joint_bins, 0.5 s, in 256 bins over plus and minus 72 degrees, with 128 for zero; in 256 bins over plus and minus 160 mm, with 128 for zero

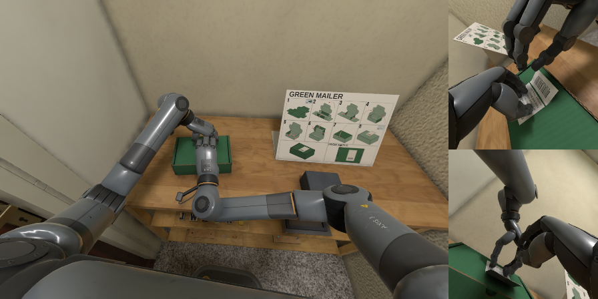R joints 51 18 -95 91 -51 -88 111, 508 137 155, 87 16 -46, 45 8 89, 14, tips 16 34 122, 25 64 124, 6 64 125, -14 64 121. L joints 29 29 -15 94 67 -90 -50, 572 153 90, 1 1 -100, -14 99 0, 25, tips 20 -26 123, 25 -68 124, 6 -68 123, -15 -70 121. Torso joints 686. Base. Head 8 50. Camera 121 9 617, 64 9 -76, 14 -99 0

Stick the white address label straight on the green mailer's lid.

128 128 128 129 128 128 128 48 128 123 129 128 128 128 128 128 128 128 128 128 128 128 128 128 128 128 128 64 127 128 128 128 129 128 128 128 128 128 128 128 128 128 128 128 128 128
